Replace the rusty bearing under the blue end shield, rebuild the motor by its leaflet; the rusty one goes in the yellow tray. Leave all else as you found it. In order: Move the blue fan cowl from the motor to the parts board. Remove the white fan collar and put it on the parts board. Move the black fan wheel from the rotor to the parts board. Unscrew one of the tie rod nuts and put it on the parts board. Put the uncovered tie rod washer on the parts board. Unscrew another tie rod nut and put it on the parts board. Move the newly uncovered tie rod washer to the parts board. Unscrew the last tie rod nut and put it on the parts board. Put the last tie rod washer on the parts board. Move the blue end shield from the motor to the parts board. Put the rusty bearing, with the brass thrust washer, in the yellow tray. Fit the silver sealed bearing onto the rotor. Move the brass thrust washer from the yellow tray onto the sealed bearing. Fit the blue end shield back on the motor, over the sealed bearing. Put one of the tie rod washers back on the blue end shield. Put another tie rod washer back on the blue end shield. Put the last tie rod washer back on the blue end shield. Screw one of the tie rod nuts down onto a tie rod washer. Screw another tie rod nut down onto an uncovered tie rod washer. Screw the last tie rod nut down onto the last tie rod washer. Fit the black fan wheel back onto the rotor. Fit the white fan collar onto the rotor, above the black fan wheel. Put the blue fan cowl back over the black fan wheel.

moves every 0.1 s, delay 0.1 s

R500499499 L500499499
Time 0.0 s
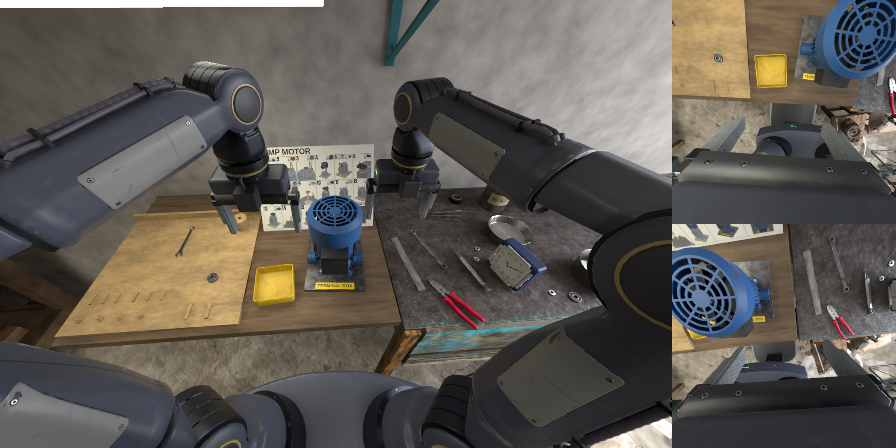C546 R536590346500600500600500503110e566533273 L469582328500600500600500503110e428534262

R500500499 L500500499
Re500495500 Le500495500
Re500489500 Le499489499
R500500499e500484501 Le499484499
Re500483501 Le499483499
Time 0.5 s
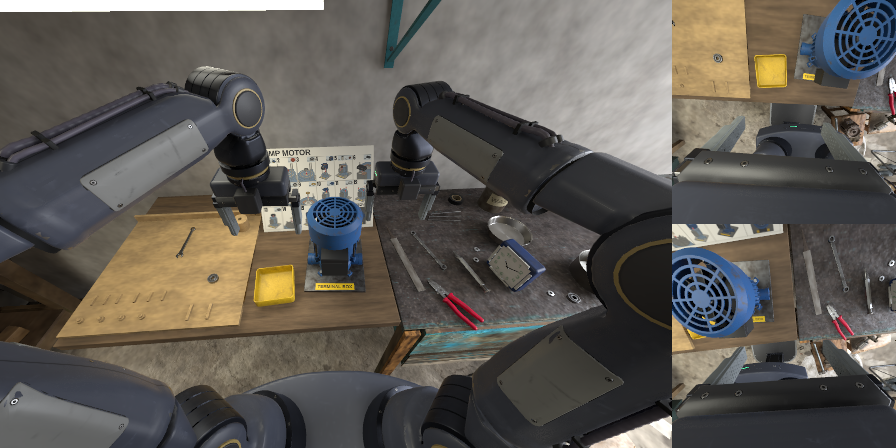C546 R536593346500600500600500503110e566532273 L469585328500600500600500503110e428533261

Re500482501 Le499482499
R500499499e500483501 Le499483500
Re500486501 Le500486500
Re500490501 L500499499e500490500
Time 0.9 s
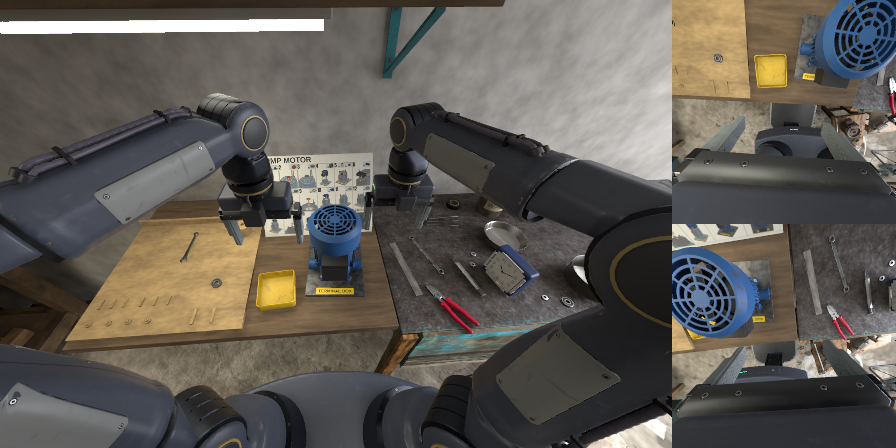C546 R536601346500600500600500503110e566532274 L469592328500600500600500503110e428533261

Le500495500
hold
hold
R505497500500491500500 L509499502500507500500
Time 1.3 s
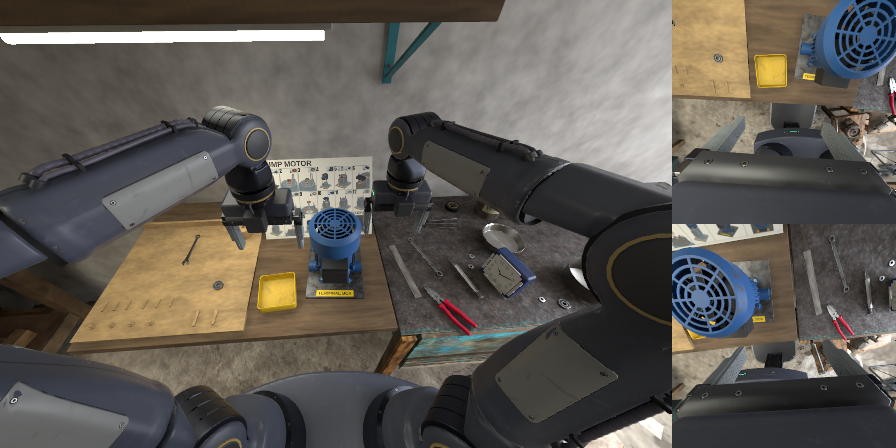C546 R536603346500600500600500503110e565533274 L469594328500600500600500503110e428534261

R510496501500480500500 L519500507500516500500
R516496503500468500500 L531502512500527500500
R520495505500459500500 L539503516501534500500
R524494505500453500500 L545503518501538500500
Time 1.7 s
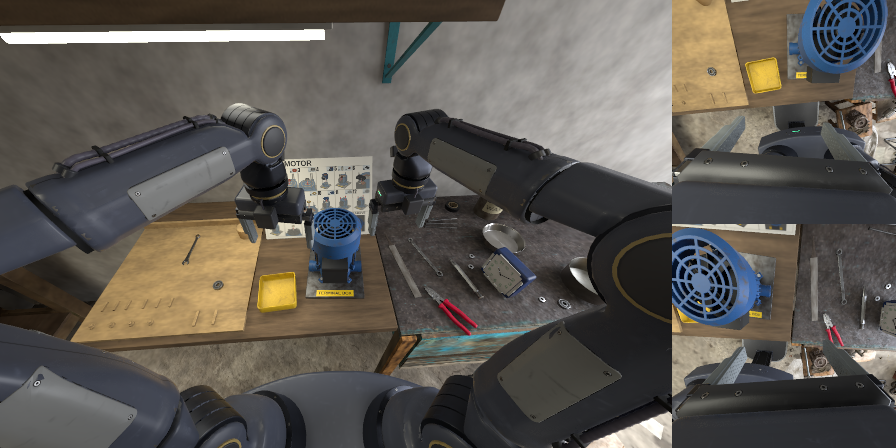C546 R540601347500600500593500536110e568533274 L478595332500600500597500476110e433534270

R525494505500450500500 L547503519500540500500
R524494505501450500500 L546503519500540500500
R523494505501451500500 L545503519500540499500
R520495504500457500500 L545502518500540499500
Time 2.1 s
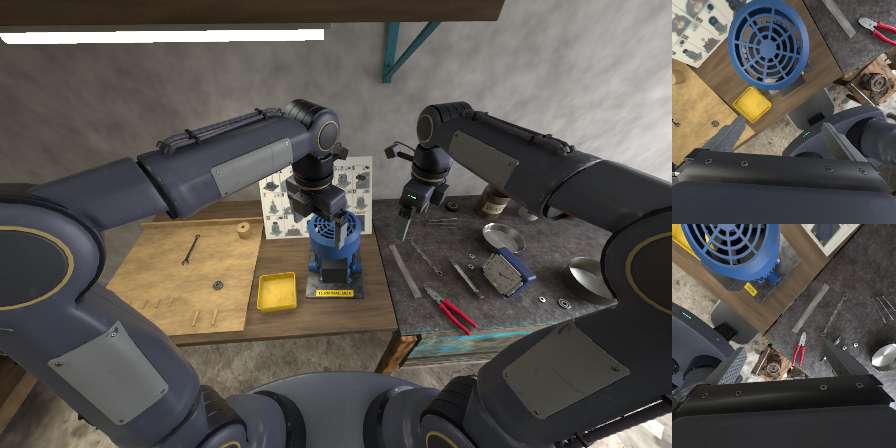C546 R550599349500600500548500588110e572534274 L497596340499600500569500427110e444537285

R517496504500463500500 L544503518501540499500
R512497502500473500500 L540503516501535499500
R508497501500482500500 L533502513501529500500
R503498500500491499500 L524501510500522500500
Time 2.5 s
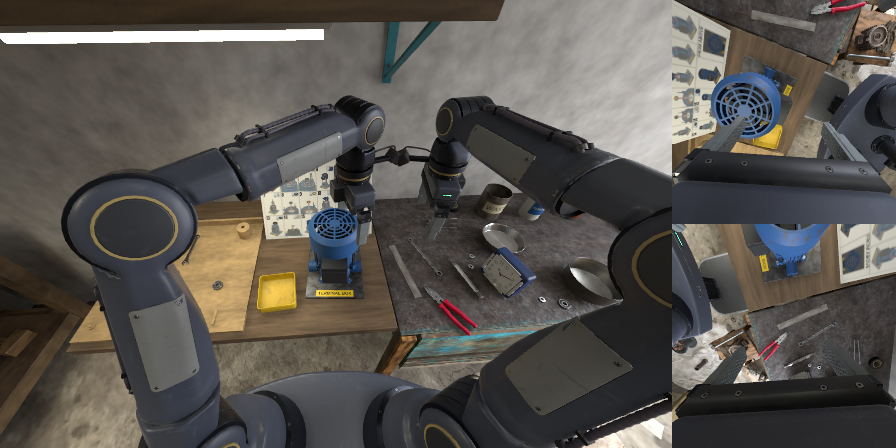C546 R557598351499600500502500600110e573535274 L515597347500600500522500402110e456543297

R500499499 L516501507500515500500
L507500503500508499500
hold
hold
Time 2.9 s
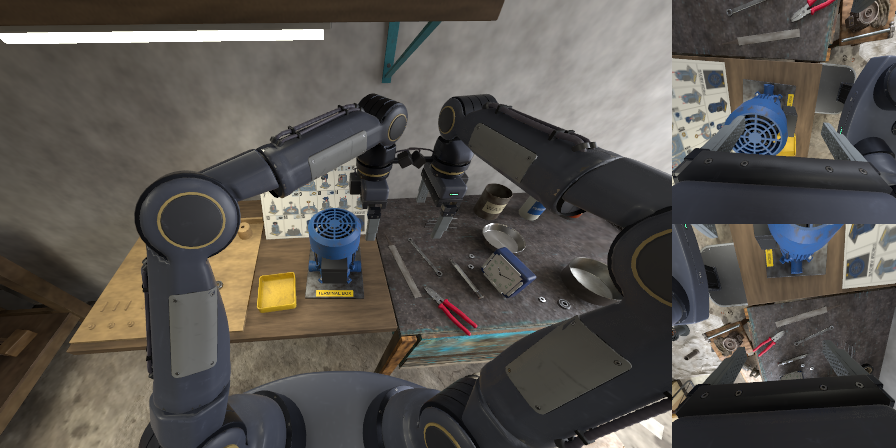C546 R557598351500600500497500600110e573535275 L521598350500600499503499400110e460546301

L499499499501499500500
hold
hold
hold
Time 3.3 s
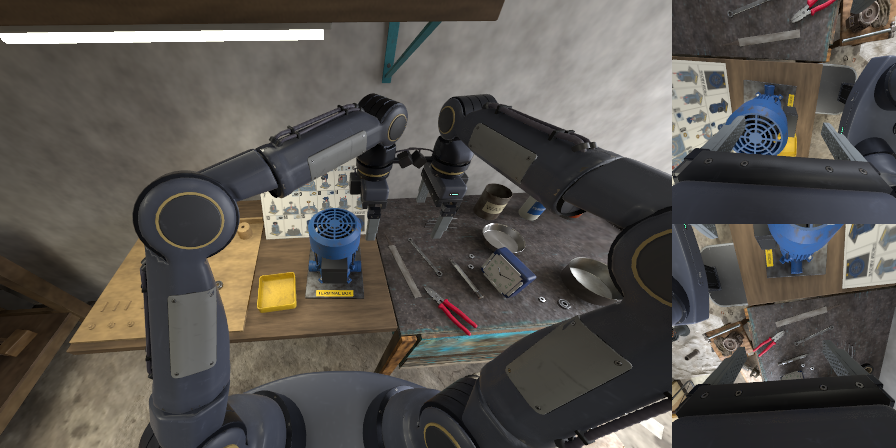C546 R557598351500600500497500600110e573535275 L521598350500600500503500400110e460545301

hold
R499499498 L498499498
hold
R498498498 L498499498
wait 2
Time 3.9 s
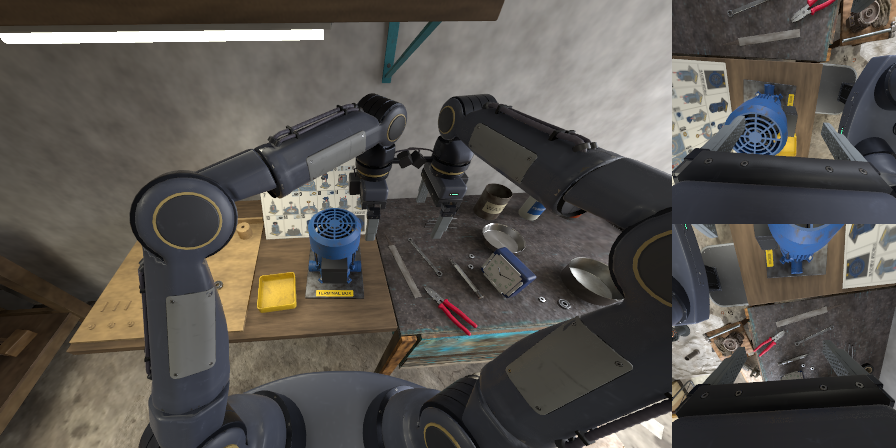C546 R557597351500600500497500600110e573534275 L520598350500600500503500400110e460545300

hold
B502504501
B506514503
B512529505
B518542507
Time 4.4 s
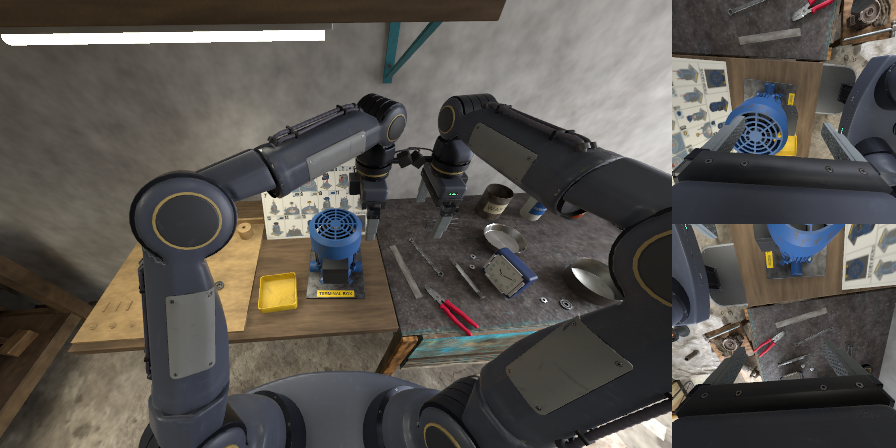C546 R556598351500600500497500600110e569535276 L520598350500600500503500400110e456545301

B522551509
B522552509
B520547508
B516539507
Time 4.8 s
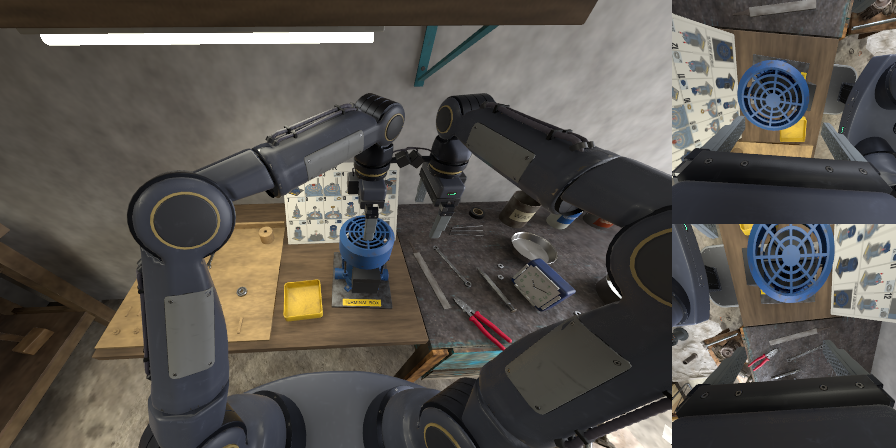C546 R557598351500600499497501600110e571534275 L520598350500600500504500400110e458545301

B510525505
hold
R503500498
hold
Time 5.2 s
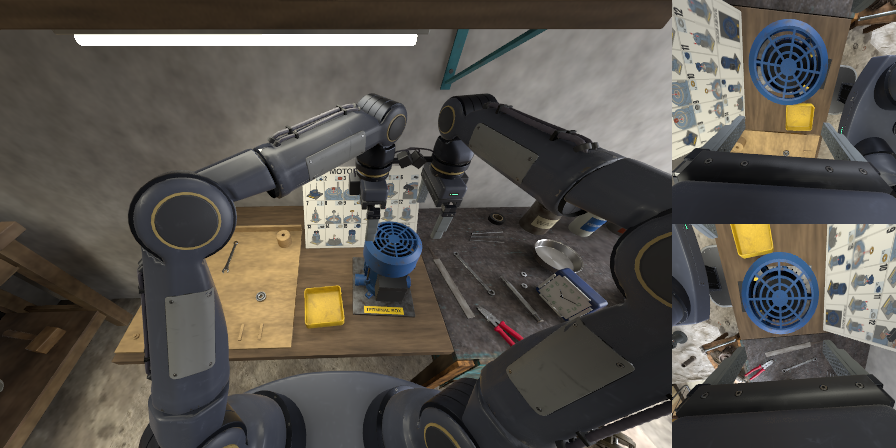C546 R557597351501600500497500600110e575534274 L521598350501600500503500400110e461545300

hold
hold
hold
hold
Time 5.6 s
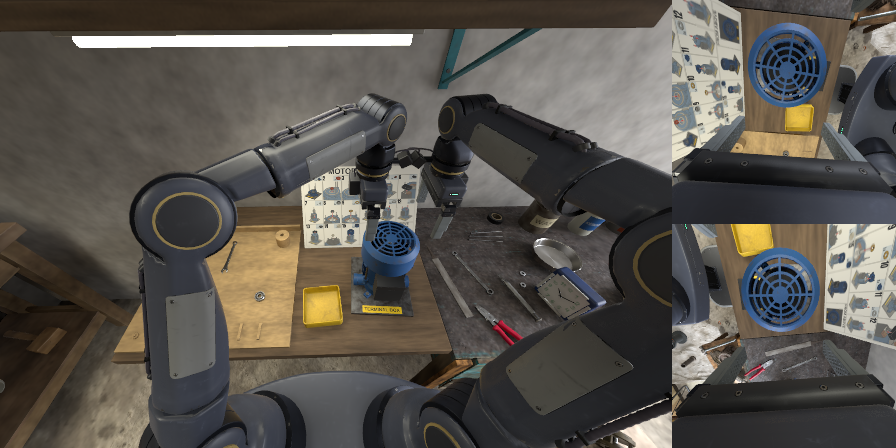C546 R557598351500600500497500600110e573535274 L520598350500600500503500400110e460545300

hold
R499507499 L499507499
R499515500 L499515499
R499518500 L499518500
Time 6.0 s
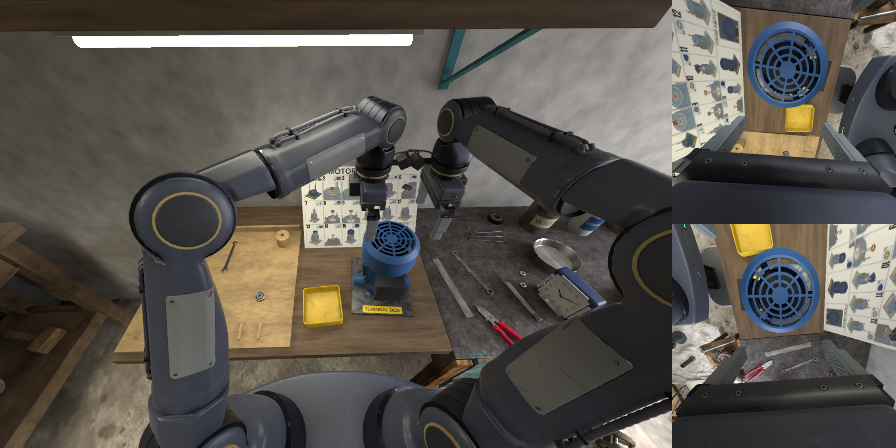C546 R557601351500600500497500600110e573535275 L520601350500600500503500400110e459545301

R499514499 L500514500
R499508499501500500500 L499507499
L499502498
hold
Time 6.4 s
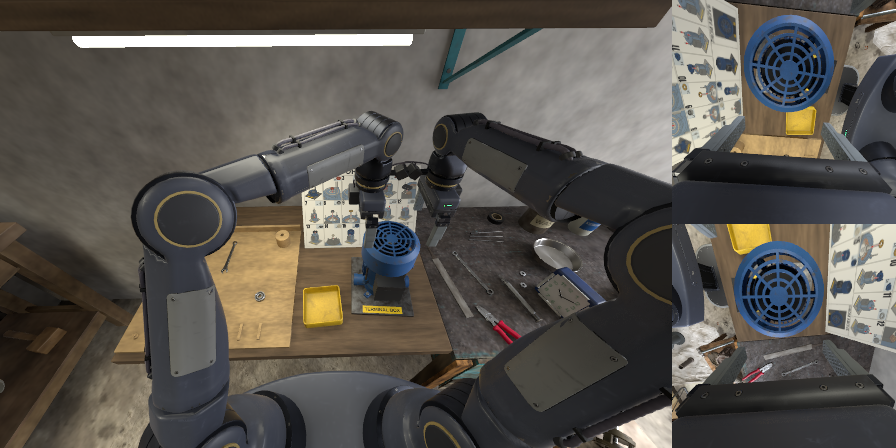C546 R557605351500600500497500600110e573535275 L520605350500600500503500400110e459546301

hold
R500507499 L499507499
R500516498500499500500 L500517499
R500525498 L500525499
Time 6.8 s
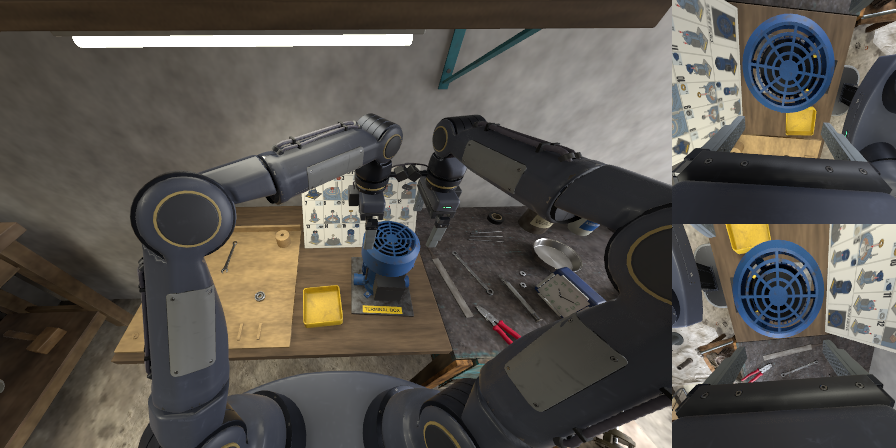C546 R557608351500600500497500600110e573535276 L521608350500600500503500400110e459546302

R500527499 L500527499
R500529498 L499529498
R500528498 L500529498
R500526498 L500526498
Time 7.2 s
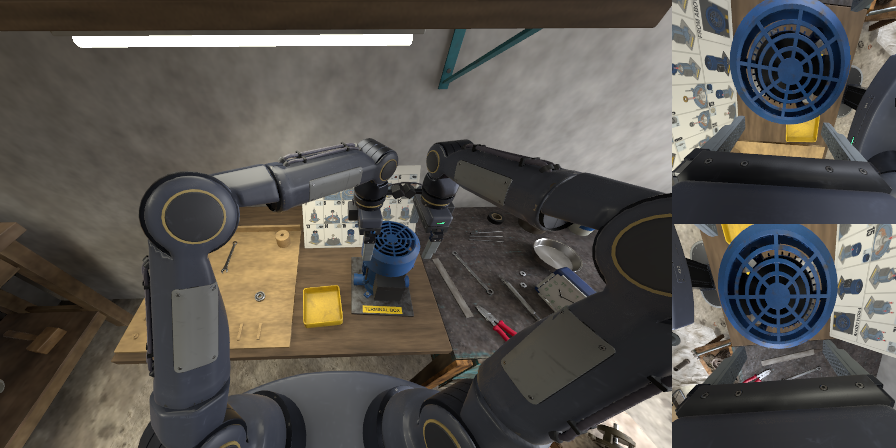C546 R557620351500600500496500600110e573535279 L521620350500600500503500400110e459547304

R500522498 L500522498
R499516499 L499517498
R499512499 L499512499
hold
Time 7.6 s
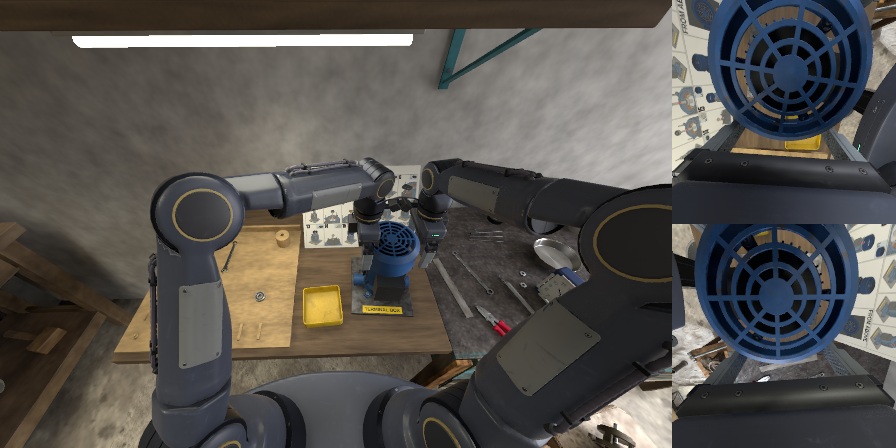C546 R557628351500600500496500600110e572536281 L521628350500600500503500400110e459549305

hold
hold
R499499498500500500460 L500499499500500500460
R499500499500500500460 L500500499500500500460
R499500499500500500460 L499500499500500500460
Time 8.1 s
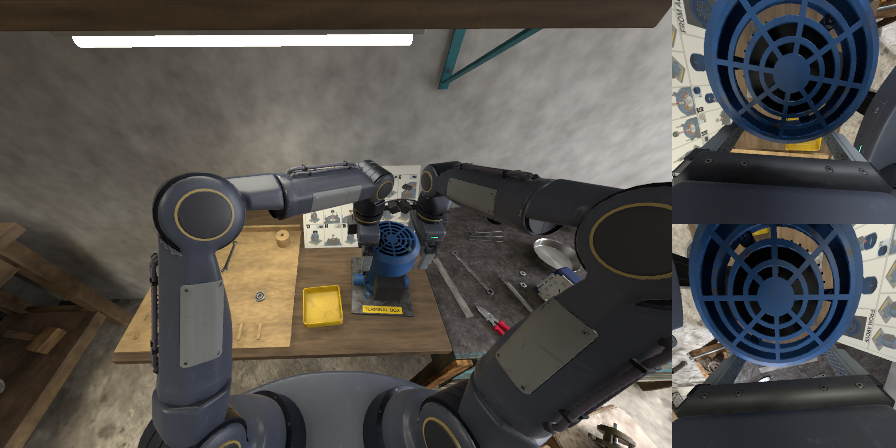C546 R557628351500600500496500600110e572536281 L521628350500600500503500400110e460549306

hold
hold
R500499499500500500469 L499499498500500500469
hold
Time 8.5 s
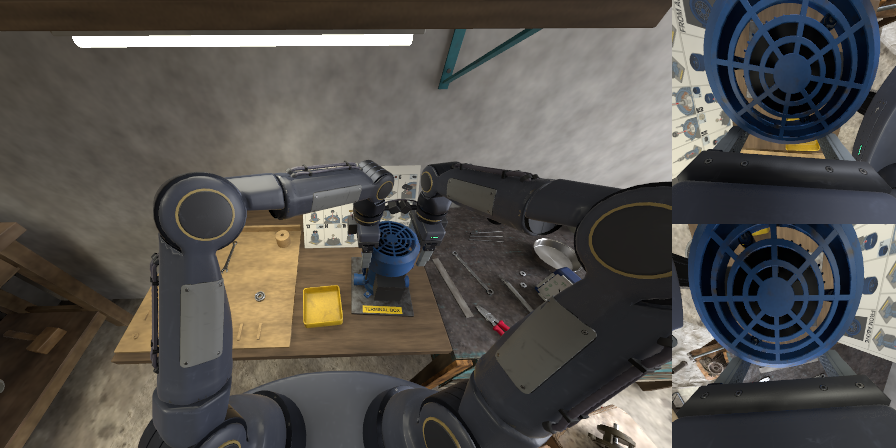C546 R557629351500600500496500600077e572536281 L521629350500600500503500400078e459549305

R497499499500500500500
hold
L502499498500501499500
hold
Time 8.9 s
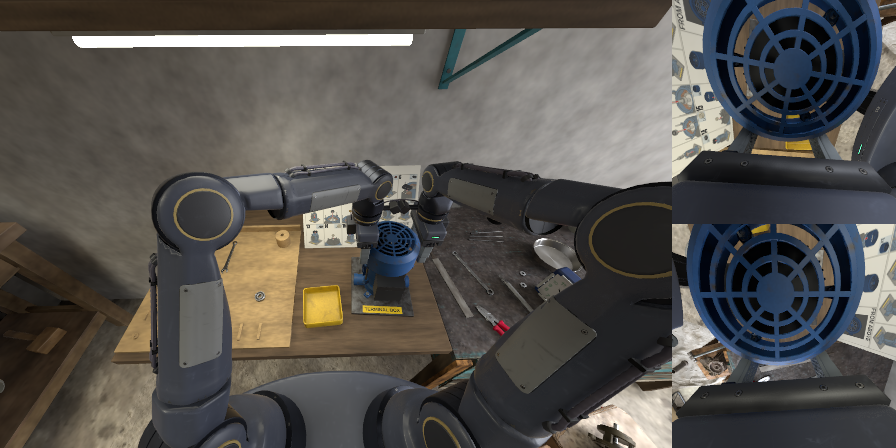C546 R558629351500600500497500600068e572536281 L520629350500600500504500400067e459549305

hold
R496491499 L503491498
R496483499 L503483498
R496475499 L503475498
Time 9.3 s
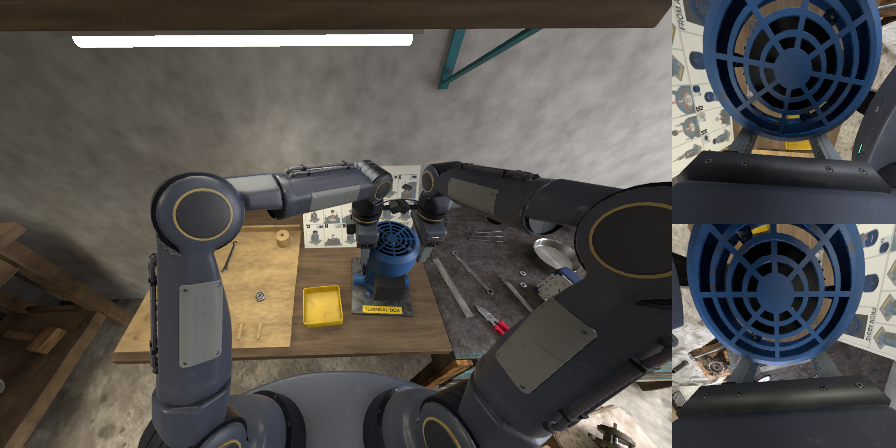C546 R558627351500600500497500600068e572536280 L520627350500600500504500400067e459548305

R496471499 L502471498
R493464499 L499464499
R486461501 L493461500
R469470503 L476470503
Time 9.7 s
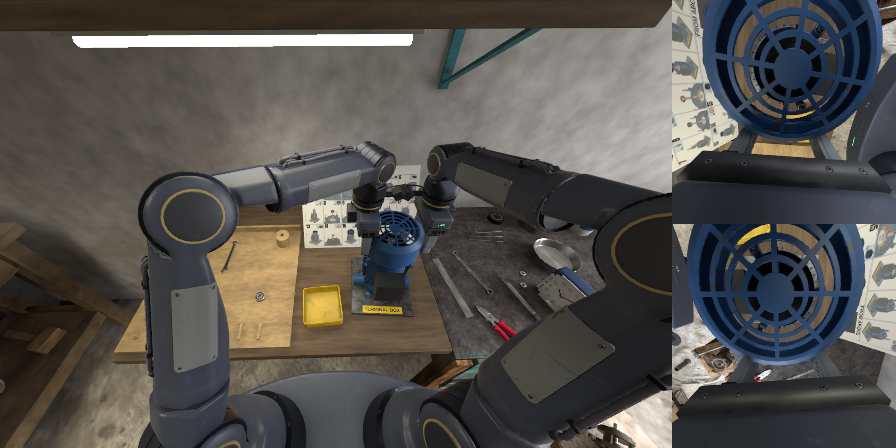C546 R557614351500600500497500600067e573535277 L519614350500600500503500400067e457546302

R452485506 L459485505
R441495508 L448494507
R439498508 L446498507
R439502507 L446502507
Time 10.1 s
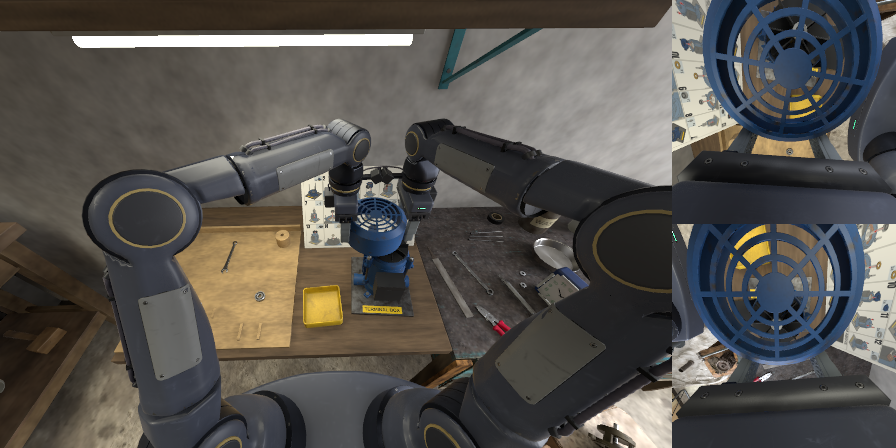C546 R540609354501600499497501600067e566536283 L502609353500600500503500400067e445543297

R441507507e469504522 L448506506
R444515507 L451514506
R446522507 L453522506
R451531506 L458530505
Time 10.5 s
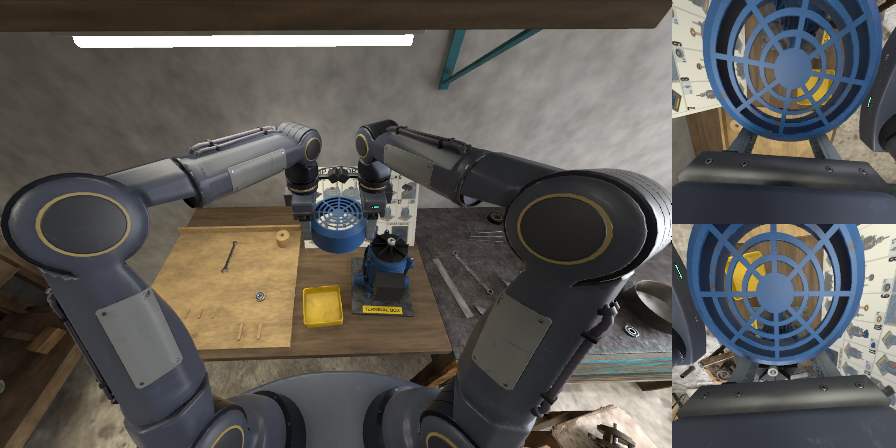C546 R518613357501600499497501600067e554538292 L480613356501600500503500400067e435542293

R455536505 L462536505
R458541505 L465540504
R460541505 L467541504
R461541504 L468541504
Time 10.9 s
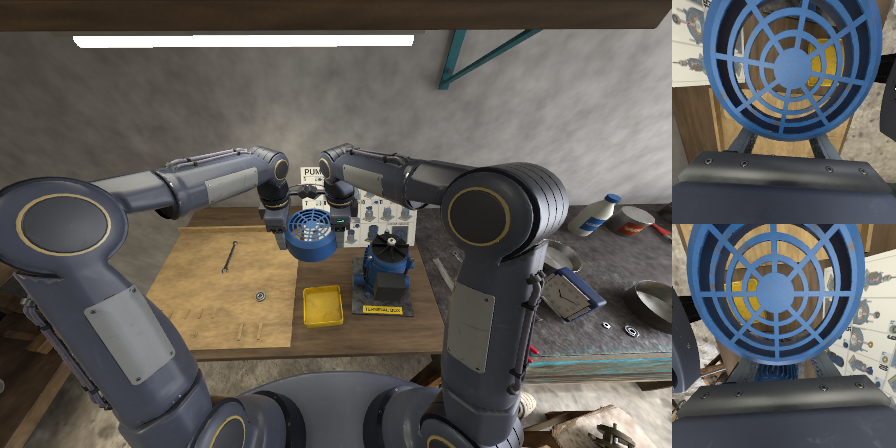C546 R501629360501600499497501600067e543544302 L463629359500600500503500400067e429544293

R460542504 L468542504
R460543504 L467542504
R461542504 L468542504
R463541504 L470541504
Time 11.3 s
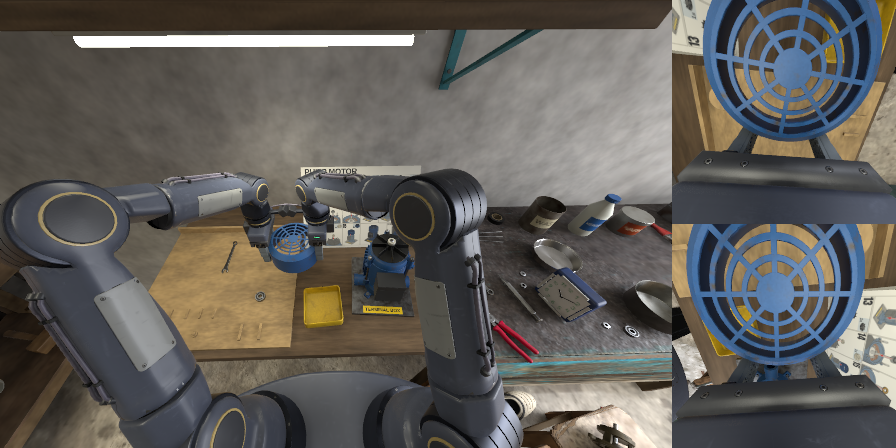C546 R487646362501600499497501600067e530554310 L448647361500600500503500400067e424549298

R466540504 L473540503
R476537502 L483536502
R486532501 L494532500
R494524499 L501524499
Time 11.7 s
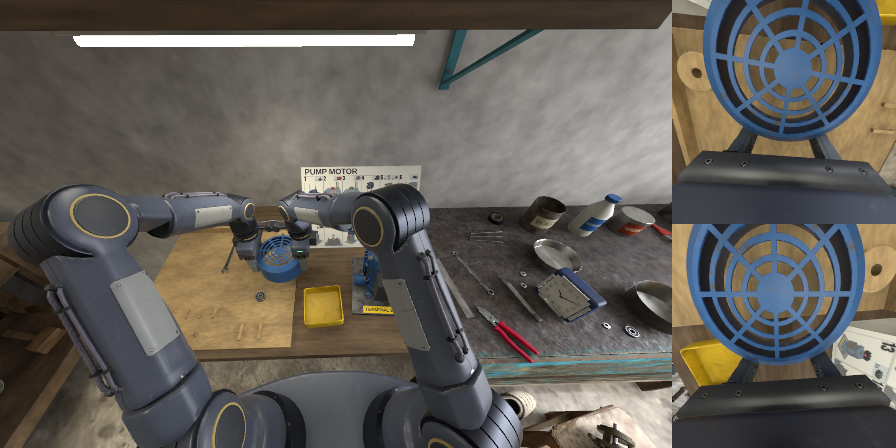C546 R476663364501600499497501600067e522564316 L438663363500600500503500400067e420556304

R496516499 L504515499
R497509499 L505509499
R497507499 L505507499
hold
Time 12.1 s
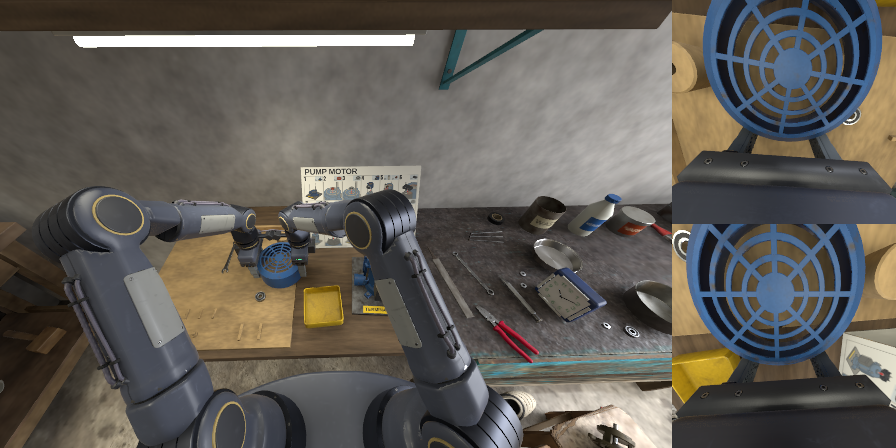C546 R476670364501600499497501600067e520567317 L437670363500600500503500400067e420559307

R497501499
hold
hold
R497499499501500500537 L505500499500500500537
hold
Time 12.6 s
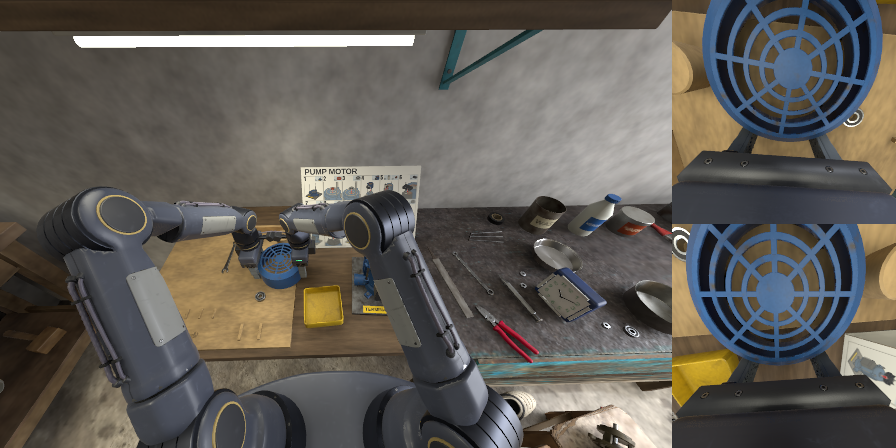C546 R475670364501600500496500600067e520567317 L437670363500600500503500400067e420559307

hold
hold
hold
hold
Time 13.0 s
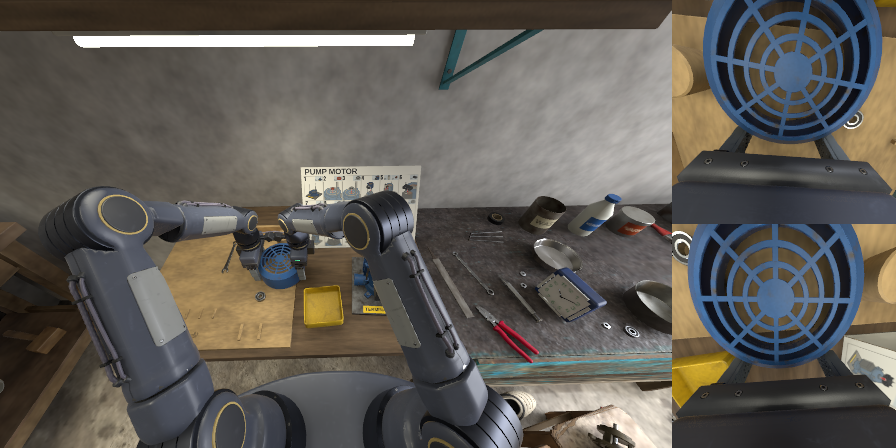C546 R474670364501600500496500600100e519567317 L438671363500600500503500400095e421559307

hold
hold
R502494499 L501493499
R501483499 L501482499
R501470499 L501469499
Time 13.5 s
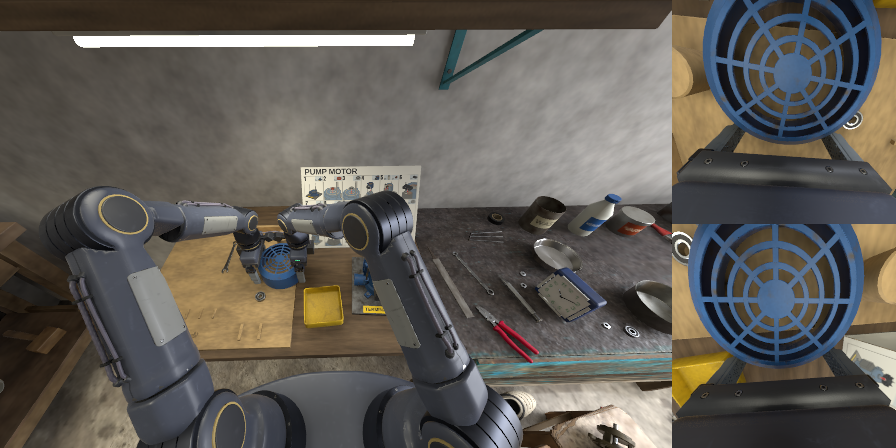C546 R475669364501600500497500600104e520565316 L438669363500600500503500400104e421557306

R501461499 L501459499
R501452499e507482487 L501453499
R501449499e507483486 L501453499
R501445499e508483487 L500452499
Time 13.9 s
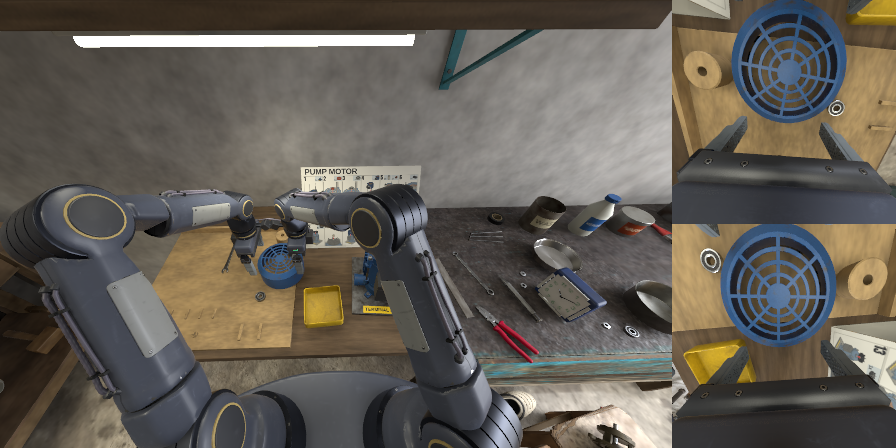C546 R475652364501600501497500600104e523558311 L438652363500600500503500400104e421550298

R503444498500501500500e509485488 L502452499
R509447493500503500500e512482486 L506453499500499500460
R520455486499507500500e519478482 L513456497500497500460
R532465479499512500500 L524462496500494500460
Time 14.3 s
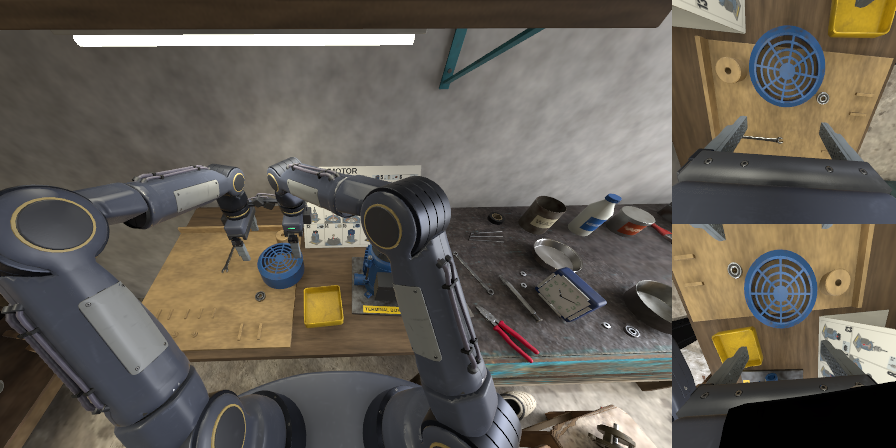C546 R477630362500600500500500600104e529549304 L440633363500600500505500400104e423545290

R541479473500515500500 L535474495500491500460
R545487471500516500500 L542484494500489500460
R546490470500516500500 L545490494500489500460
R546491469500517500500 L546493493499488500500
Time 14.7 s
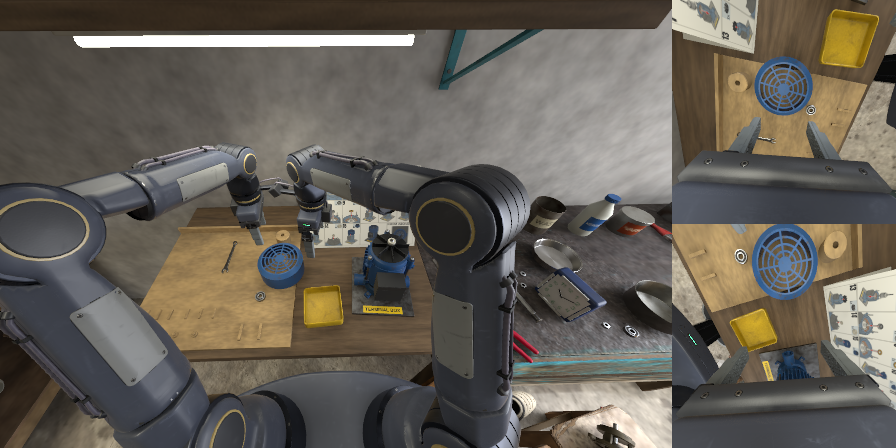C546 R493621352500600500521500598104e543539292 L454623361500600500518500402064e428543290

R547491469500517500500 L547493493500488500500
R548491469499517500500 L548493493500488500500
R547491469499517500500 L548493493500488500500
R546491469499517499500 L546493493500488500500
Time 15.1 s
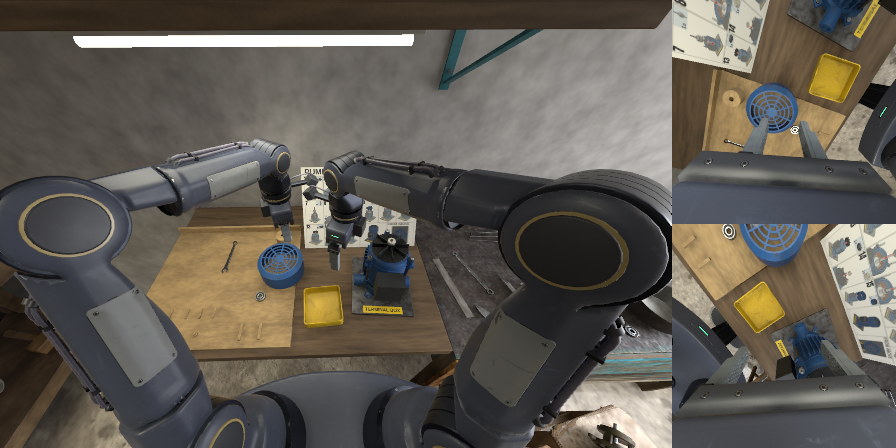C546 R512618340499600500544500590104e559533278 L473620359500600500534500406033e436542293

R546491468500517499500 L547493493500487500500
R546491469500517499500 L546493493500488500500
R546491470500517500500 L546494493500488499500
R546491470499517500500 L546494493500488499500
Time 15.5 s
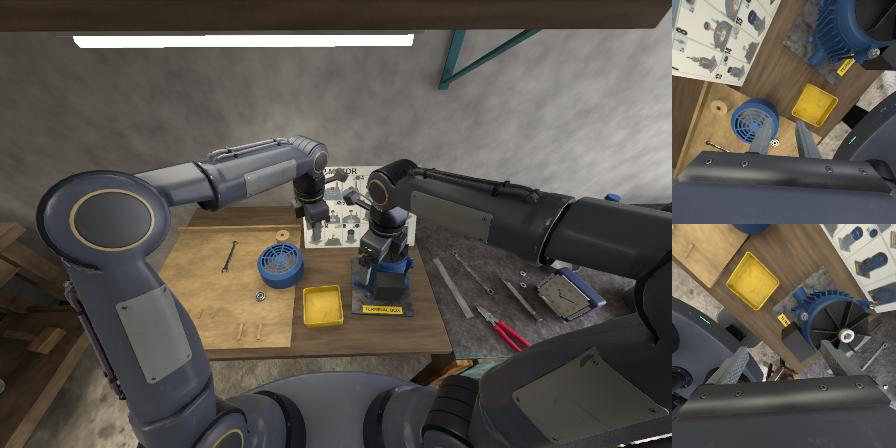C546 R531614327500600501564500576104e576533263 L492618356500600500550500413033e445543297

R546491469499517499500 L547493493500488500500
R545491469499517499500 L546493493500488500500
R546491469500517499500 L546493493500488500500
R546491469500517499500e532524459 L545493493500488500500
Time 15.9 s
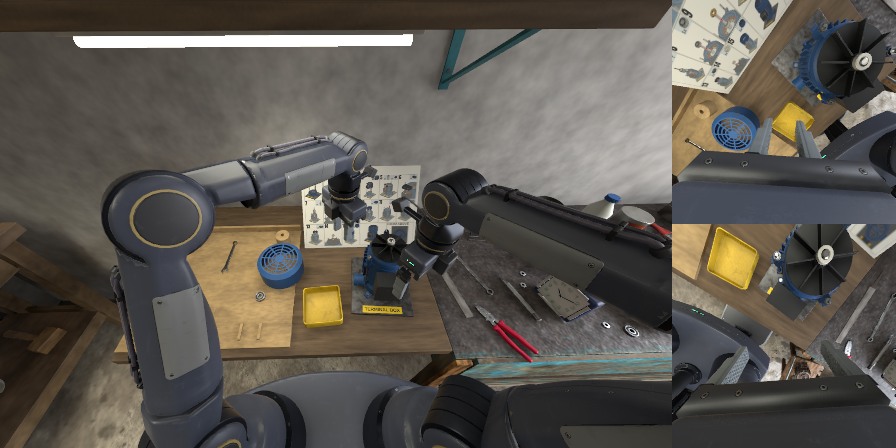C546 R548612316500600500579500561104e587537250 L509615354500600500563500422033e455544299

R546491469500517499500e528526459 L545493493501488499500
R545490469499517500500e522526459 L545494494501488499500
R545490469499518500500e515525458 L546493493500488500500
R546490469499518499500e509525460 L537501494500490500500
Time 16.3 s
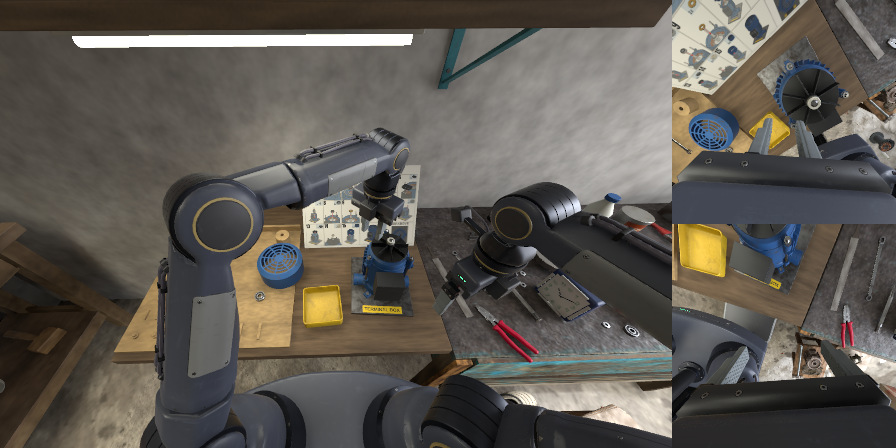C546 R569608302499600500593501537104e601551228 L531612352500600500577500436033e473549302

R545490470500517499500 L521515496500494499500
R541490471500516499500 L507523498500497499500
R538491473499514499500 L501521499
R531493479499511499500 L499514499
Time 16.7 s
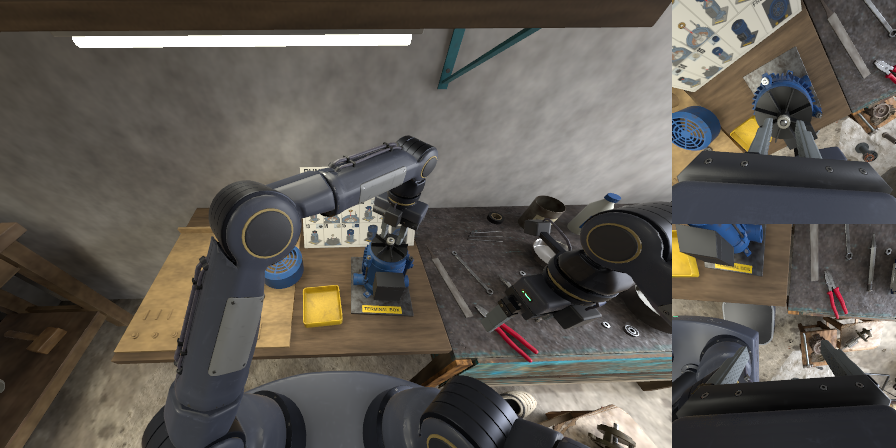C546 R587604291499600501599501514104e601560213 L539618351500600500582500443033e477552303

R522495485499508499500 L499510499
R513496491500505499500 L499507500
R505497496
hold
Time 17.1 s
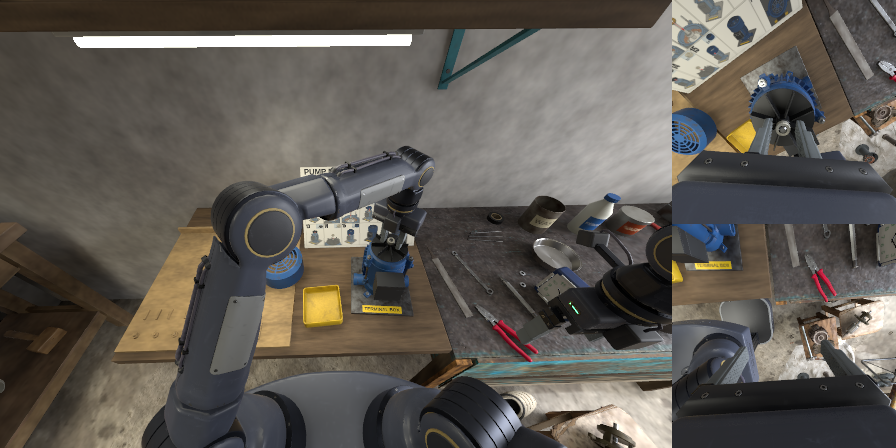C546 R596603286500600500600500504104e599562210 L539621351501600500582500443033e477552304

R499499500
L498506499
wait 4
R499499501
hold
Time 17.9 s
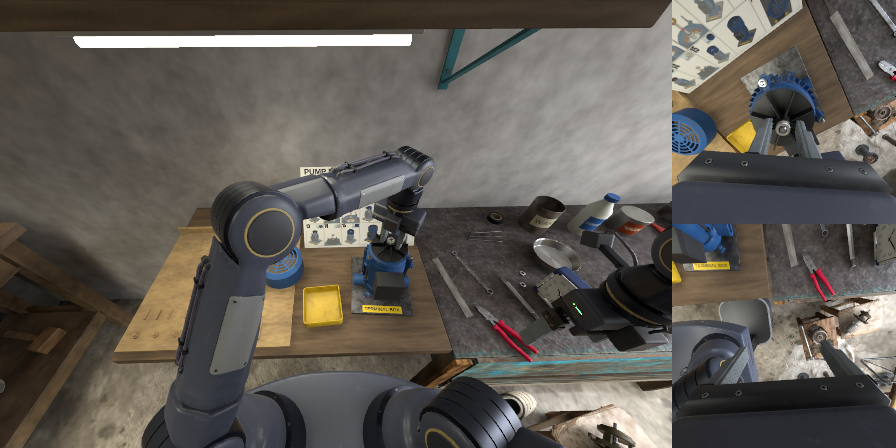C546 R596603286500600500600500504104e599562210 L539621351501600500582500443033e477552304

R499499501
hold
hold
L499502499
L499499499
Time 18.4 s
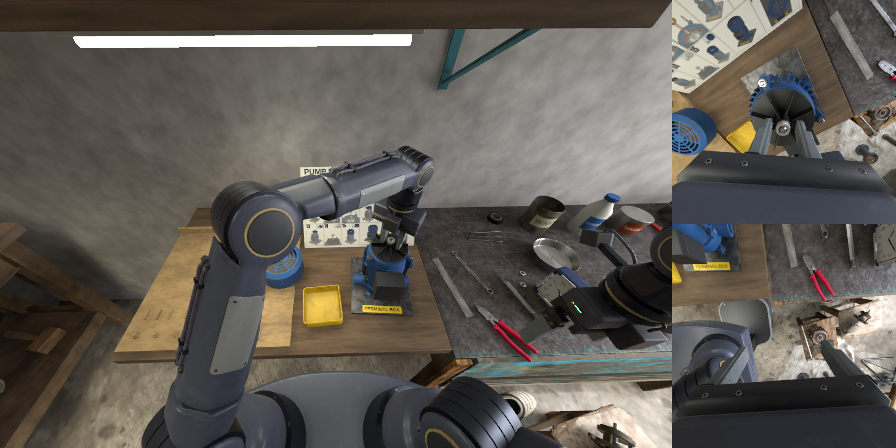C546 R596602286500600500600500504104e599562210 L539621351500600500582500443033e477552304

L499496500
L499493499
hold
L499497499
